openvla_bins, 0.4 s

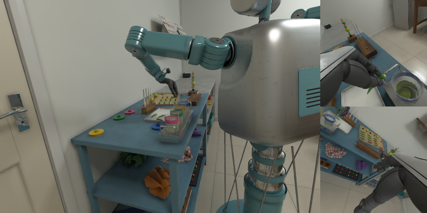R 669 -301 1026, 7 96 28, -76 -13 64, 96, tips 15 -12 123, 21 106 124, 4 106 125. L 97 -76 1074, 41 91 10, -46 30 -84, 5, tips 15 -35 126, 22 -54 127, 4 -55 126. Base. Camera 378, -7 -96 -28

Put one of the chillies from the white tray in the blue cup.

128 128 128 128 128 128 255 128 128 128 128 128 128 128 128 128 156 125 93 104 129 83 0 128 128 128 128 128 128 128 128 128 128 128 128
